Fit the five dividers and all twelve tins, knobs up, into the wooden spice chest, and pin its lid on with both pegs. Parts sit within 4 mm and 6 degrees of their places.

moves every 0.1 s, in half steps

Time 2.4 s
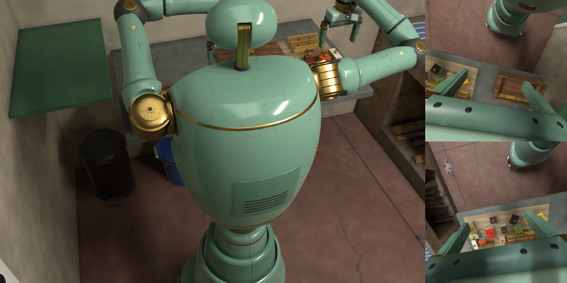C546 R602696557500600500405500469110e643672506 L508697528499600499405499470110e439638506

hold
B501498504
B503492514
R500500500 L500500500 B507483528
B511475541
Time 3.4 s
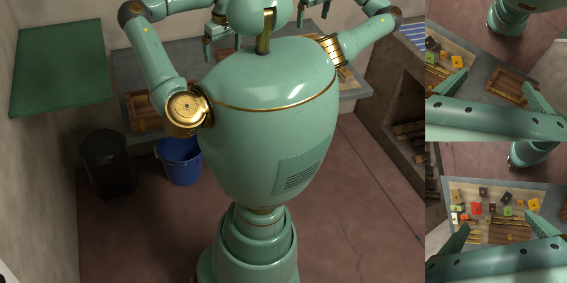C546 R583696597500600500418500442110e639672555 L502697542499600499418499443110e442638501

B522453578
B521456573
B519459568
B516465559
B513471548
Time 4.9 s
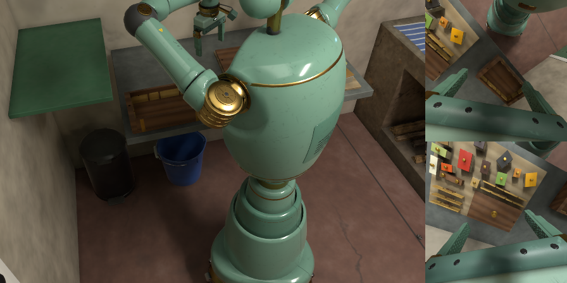C546 R554696630500600500438500421110e617672611 L492697553500600499438499422110e447638497

hold
R488514501500500500460 L487498485
R474532502500500500460e483522511 L470498470500496500500
R456550505500500500460e467530518 L449498451500490500500
R441564508500500500460e461534520 L434496438500482500500
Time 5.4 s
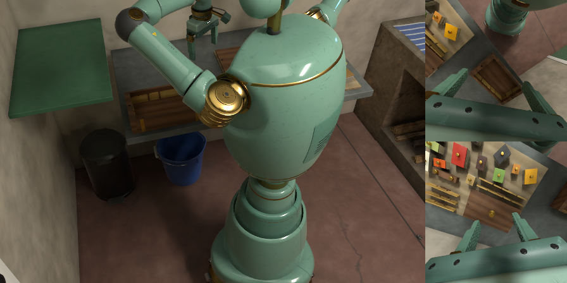C546 R548704631500600499438500421049e613676613 L485697546500600499441499419110e442638490

R435572510500500500460e453534521 L428496431500478500500
R433574510502500500485e449544519 L426496429500476500500
R435574510 L428496429498474500500
R435576508 L426494429498474500500
R435574508 L426496429498476500500
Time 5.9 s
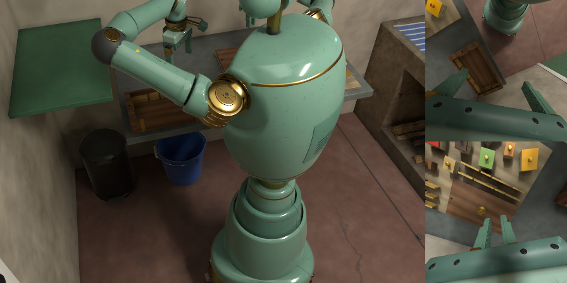C546 R532722633501600499439500421019e599688618 L468696530500600500459500409110e431639467

R435574510 L426496427498476502500
R439570508e440564494 L428496427498474502500
R445566509e442562490 L426494429498474500500
R458550505 L426496429498474500500
R472532504 L426496429500474502500
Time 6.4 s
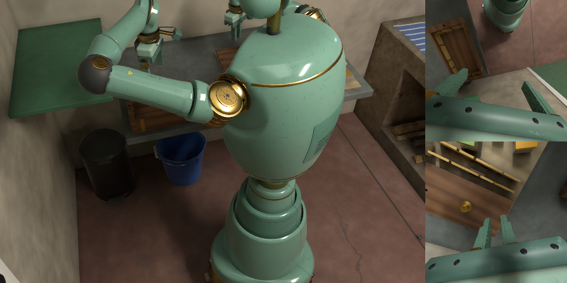C546 R517740636501600499439500421019e585703617 L447695510501600499482500402110e428642442

R488514501 L428494427500474502500
R498504500 L426494427498474502500
L424496431498474500500
R500500500 L422494435498476500500
L417492443498476502500
